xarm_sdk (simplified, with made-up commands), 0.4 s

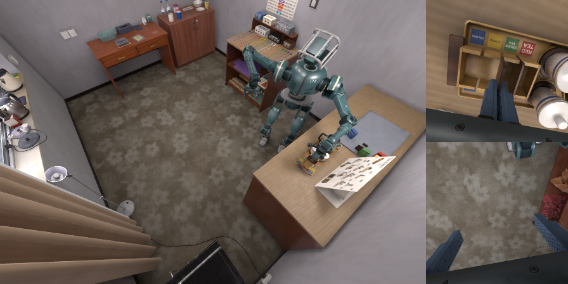R 325 -342 204, 0 0 -100, 0 100 0, 110. L 586 311 87, -2 2 -100, -93 35 2, 3. Base. Camera 1489 2 1298, -45 -30 -84, -52 86 -3
right.set_servo_cartesian([324.9, -342.2, 204.1, 180.0, 0.0, -179.9])
right.set_gripper_position(850)
left.set_servo_cartesian([585.6, 311.2, 86.9, 178.8, 0.5, -110.8])
left.set_gripper_position(24)
base.move(0.0, 0.0, 0.0)

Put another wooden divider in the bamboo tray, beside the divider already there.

right.set_servo_cartesian([324.9, -342.2, 204.4, 180.0, 0.0, -179.9])
left.set_servo_cartesian([585.9, 311.6, 56.9, 178.7, 0.5, -110.8])
left.set_gripper_position(0)
base.move(0.1, 0.0, 0.0)
